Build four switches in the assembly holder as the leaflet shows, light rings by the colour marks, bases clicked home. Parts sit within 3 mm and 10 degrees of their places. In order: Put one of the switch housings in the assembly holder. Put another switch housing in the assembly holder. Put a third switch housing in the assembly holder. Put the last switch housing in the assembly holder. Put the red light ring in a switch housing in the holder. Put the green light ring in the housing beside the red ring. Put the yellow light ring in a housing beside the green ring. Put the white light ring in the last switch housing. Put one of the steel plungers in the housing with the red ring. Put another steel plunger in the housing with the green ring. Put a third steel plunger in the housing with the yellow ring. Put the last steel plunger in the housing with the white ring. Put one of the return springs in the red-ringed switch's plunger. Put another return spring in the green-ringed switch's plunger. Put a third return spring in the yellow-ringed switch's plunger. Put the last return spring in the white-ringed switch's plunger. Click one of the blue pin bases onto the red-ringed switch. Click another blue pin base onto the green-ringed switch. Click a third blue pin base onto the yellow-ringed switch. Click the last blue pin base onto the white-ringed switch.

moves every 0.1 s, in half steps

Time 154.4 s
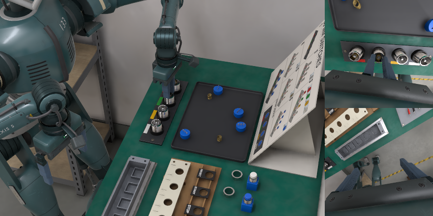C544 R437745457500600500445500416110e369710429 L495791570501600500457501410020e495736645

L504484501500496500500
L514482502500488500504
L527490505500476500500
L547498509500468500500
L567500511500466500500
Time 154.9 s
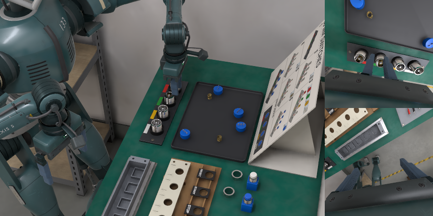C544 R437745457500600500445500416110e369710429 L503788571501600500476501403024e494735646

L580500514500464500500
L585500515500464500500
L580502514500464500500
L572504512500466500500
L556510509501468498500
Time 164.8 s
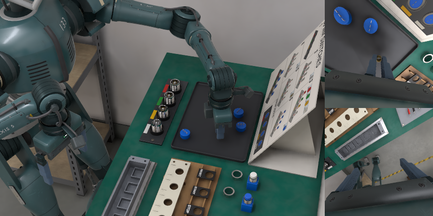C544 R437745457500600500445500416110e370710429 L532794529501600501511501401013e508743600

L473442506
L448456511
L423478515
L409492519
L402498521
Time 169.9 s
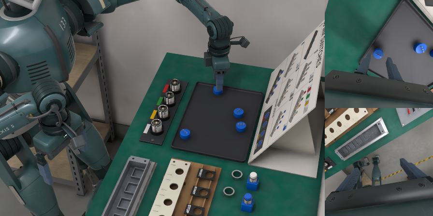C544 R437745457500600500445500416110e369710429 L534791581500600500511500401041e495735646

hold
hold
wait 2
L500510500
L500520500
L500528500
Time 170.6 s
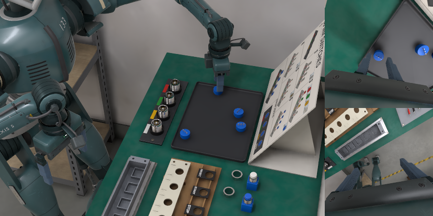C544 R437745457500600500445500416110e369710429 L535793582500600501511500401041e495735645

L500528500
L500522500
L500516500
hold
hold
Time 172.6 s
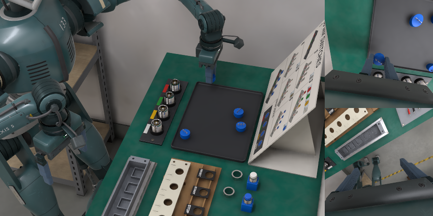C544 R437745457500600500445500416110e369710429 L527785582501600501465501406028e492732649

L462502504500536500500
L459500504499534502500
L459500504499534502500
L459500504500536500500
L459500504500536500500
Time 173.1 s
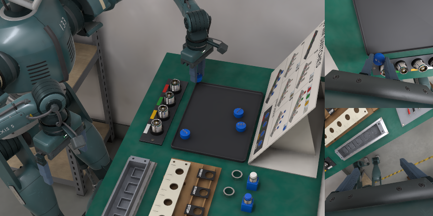C544 R437745457500600500445500416110e369710429 L518786583501600500439501421028e489730654

L459500504502536501500
L461500506502536501500
L462500504500536500500
L465500504500536500500
L468500504500536500500
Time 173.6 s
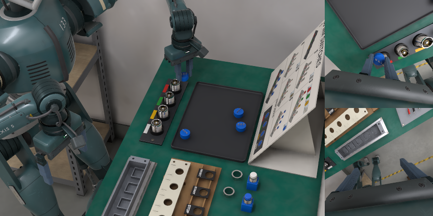C544 R437745457500600500445500416110e369710429 L506786585501600500414501449028e485729657

L472500502500536500500
L476500503500536500500
L482500503500534500500
L486502501499534502500
L492506501500530500500
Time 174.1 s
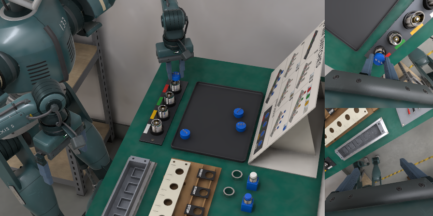C544 R437745457500600500445500416110e369710429 L500786586501600500402501481028e483727659

L494508500500522500500
L497506500500512500500
hold
hold
L500502500500500500500
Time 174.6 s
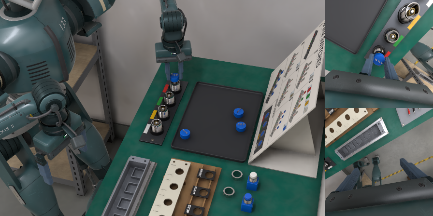C544 R437745457500600500445500416110e369710429 L499787586501600500400501491028e483727659

L500506500
L500508500
L502510501
L502510501
L500510500
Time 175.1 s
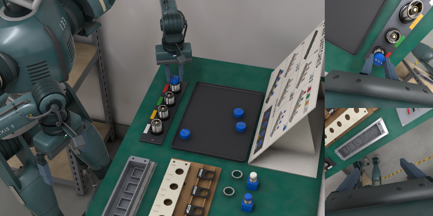C544 R437745457500600500445500416110e369710429 L499789586501600500400501492028e483728659

L500510500
L500510500
L500512500
L500516500
L500522500
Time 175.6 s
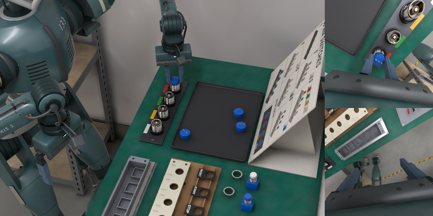C544 R436745457500600500445500416110e369710429 L499790586502600500400502491028e483728659

L500526500
L500528500
L500524500
L500522500
L500518500
L500514500
L500510500
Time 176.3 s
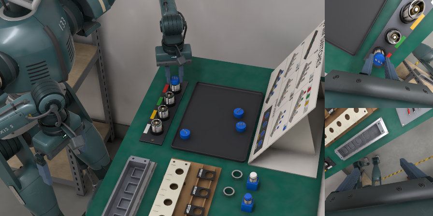C544 R436745457500600500445500416110e369710429 L499791586502600500400502491028e483728659

L500506500
L500502500
L500498500
L500494500
L500490500
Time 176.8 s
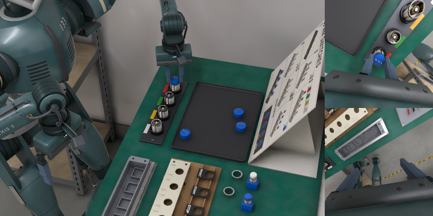C544 R437745457500600500445500416110e370710429 L499790586501600500400501492028e483728659

hold
hold
hold
L500504500
L500508500500500500510
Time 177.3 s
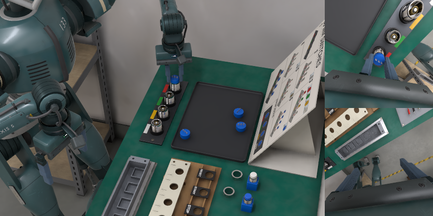C544 R437745457500600500445500416110e370710429 L499790586501600500400501492029e483728659

L500506500500500500509
hold
hold
L498498499
L500486500
L500472500500500500504
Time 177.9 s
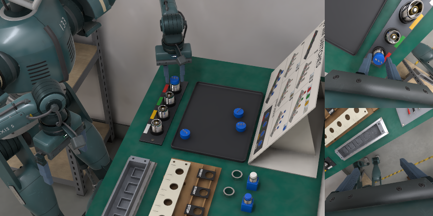C544 R437745457500600500445500416110e369710429 L499790586501600500400501492037e483728659

L501466498500498500500
L505470497500492500500
L515482492500482500500
L523494486500470500500
L537500476500464500500e529508472
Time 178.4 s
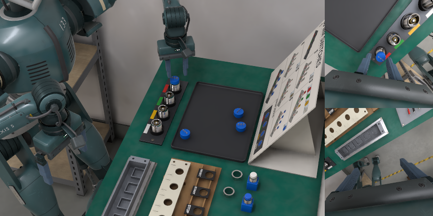C544 R437745457500600500445500416110e369710429 L502783584501600500402501478041e485728658

L550502469500462500500
L558500463500462500500
L562500462500462500500
L564500460500464500500
L564500460500464500500
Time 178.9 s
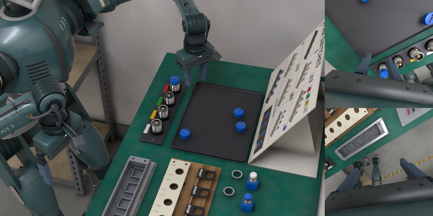C544 R437745457500600500445500416110e369710429 L518783574501600500416501446041e495733646

L564500460500462500500
L565500461498462499500
L567500460500464497500
L565500458501464498500
L564502460500462500500
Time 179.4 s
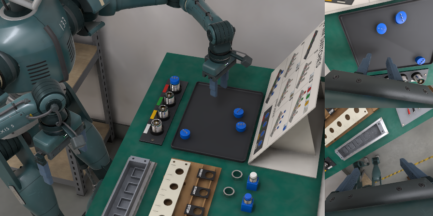C544 R437745457500600500445500416110e369710429 L535783563500600501440501420041e503736630

L561508463498462499500
L552522468500464497500e515504452
L541536474500464497500
L529536482500468500500
L516530490500476500500
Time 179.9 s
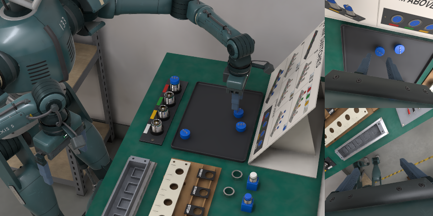C544 R437745457500600500445500416110e369710429 L548789555500600501471501404041e507739618

L507516495498488499500
L503504500498496499500
hold
L500500500
hold
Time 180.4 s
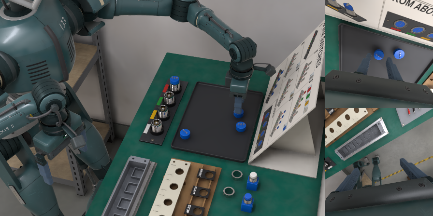C544 R437745457500600500445500416110e369710429 L549791554501600500476500403041e507740617

L500510500
L500520500
L500526500
L500528500
L500522500
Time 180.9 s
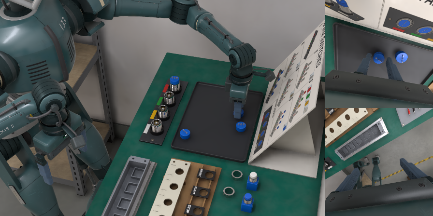C544 R437745457500600500445500416110e369710429 L549797554501600500476500403041e506742617

L500516500
hold
hold
hold
L500500500500500500476
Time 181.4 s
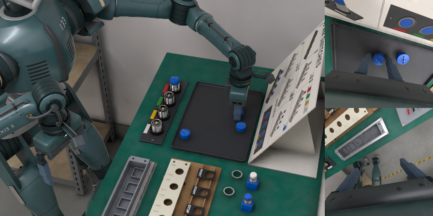C544 R437745457500600500445500416110e369710429 L549798554501600500476500403041e506743617

hold
hold
hold
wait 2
L498492499500502500500
L497476500500504500500
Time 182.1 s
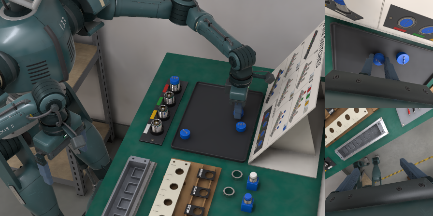C544 R437745457500600500445500416110e369710429 L549798554501600500476500403028e506742617

L492458503500512500500
L482444506500524500500
L468448509500532500500
L454466513500534500500
L443486517502536501500
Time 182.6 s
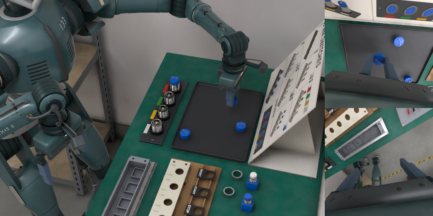C544 R437745457500600500445500416110e369710429 L542786556502600500455501411028e505738622

L433496519502536501500e487490542
L428500519500536500500
L428500519500536500500
L429502521502536501500
L429500521500534503500
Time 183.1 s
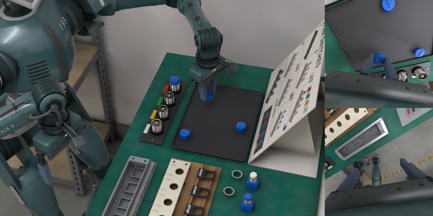C544 R437745457500600500445500416110e369710429 L523786562502600500427502432028e501737634

L428500519500534503500
L428500519502536501500
L430500519500536500500
L432500520500536500500
L437500517500536500500
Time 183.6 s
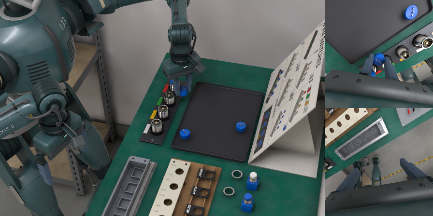C544 R437745457500600500445500416110e369710429 L504786567502600500408502460028e497735642

L449500514500536503500
L462504510500532503500
L477508509500526500500
L488510505500518500500
hold
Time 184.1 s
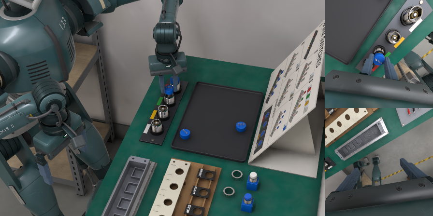C544 R437745457500600500445500416110e369710429 L495787570501600500401501486028e495735646

hold
hold
hold
L500502500
L501506498
L500510500
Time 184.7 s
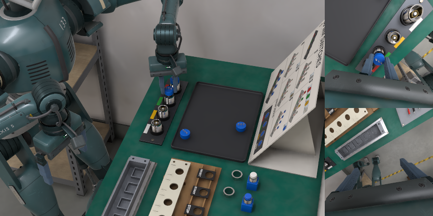C544 R437745457500600500445500416110e369710429 L495788570501600500401501486028e495735646

L500510500
L500510500
L500510500
L500510500
L500510500
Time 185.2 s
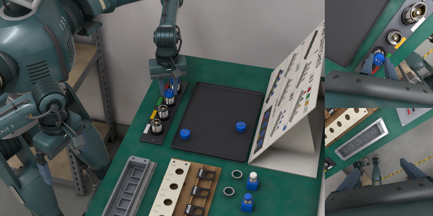C544 R437745457500600500445500416110e369710429 L495790570501600500401501486028e495736646

L500514500
L500520500
L500524500
L500528500
hold
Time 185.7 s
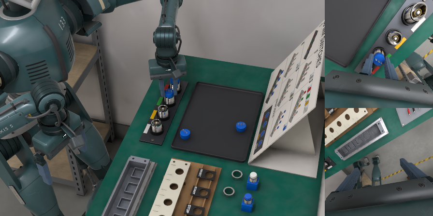C544 R436745457500600500445500416110e369710429 L495791570502600500401502486028e495736646

L500522500
L500520500
L500516500
L500512500
L500508500
L500504500
L500500500
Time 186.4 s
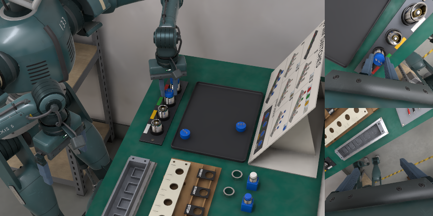C544 R437745457500600500445500416110e369710429 L495791570501600500401501486028e495736645

L500496500
L500492500
L500492500
hold
L500498500
hold
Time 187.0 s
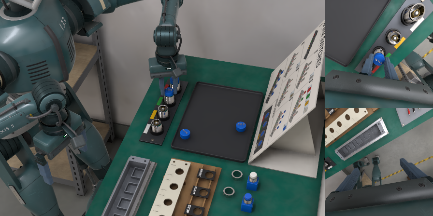C544 R437745457500600500445500416110e369710429 L495789570501600500401501486028e495736646

hold
hold
L500504500
L500508500500500500510
L500508500500500500509
hold
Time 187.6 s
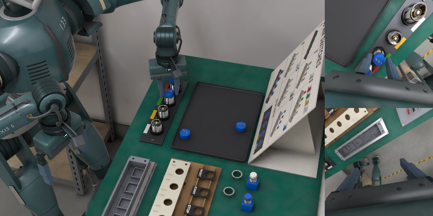C544 R437745457500600500445500416110e369710429 L495790570501600500401501486037e495736645

hold
L500498500
L500484500
L500470500500500500504
L501466498500498500500
L507470495500494500500e507484495
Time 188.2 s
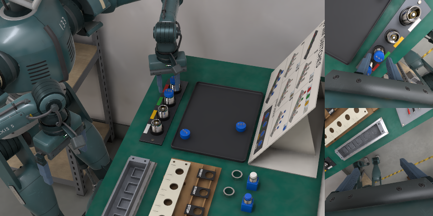C544 R437745457500600500445500416110e369710429 L495785570501600500401501486041e495735645

L525482487500484500500e512494484
L545494476500474500500e517506475
L564502466500468500500e523508462
L579502457500466500500
L587500451500466500500
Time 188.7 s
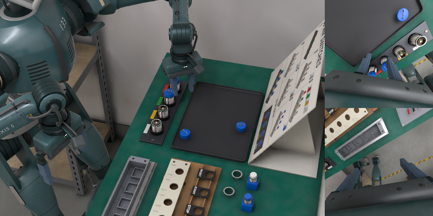C544 R437745457500600500445500416110e369710429 L508783563501600500407501463041e500735637

L589498450500466500500
L589500450501466498500
L589500450500466497500
L589502450498464499500
L590508451498464499500
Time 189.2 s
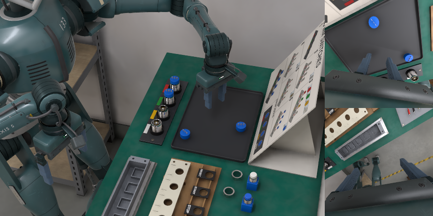C544 R437745457500600500445500416110e370710429 L530783550500600500422501437041e507738619

L585522454500466497500
L572536459500468497500
L552538471500472497500
L533530483498478499500
L517516493498488499500
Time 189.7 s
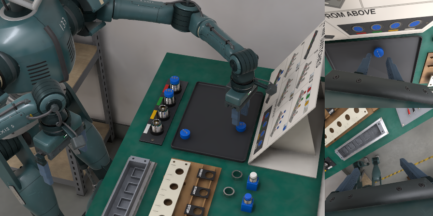C544 R437745457500600500445500416110e370710429 L549790539501600500445501416041e508740603

L504506498
hold
hold
L500510500
L500520500e500500500
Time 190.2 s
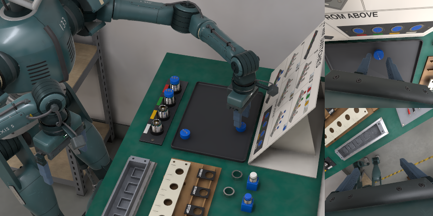C544 R437745457500600500445500416110e369710429 L549791539501600500447501415041e508741603

L500526500
L502526501
L500524500
L500516500
hold
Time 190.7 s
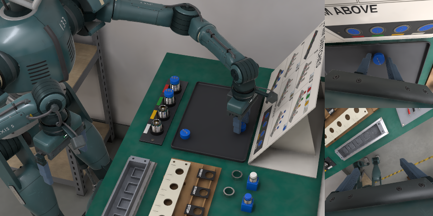C544 R437745457500600500445500416110e369710429 L549798539501600500447501415041e508742602

L500502500
L500500500500500500476
hold
hold
hold
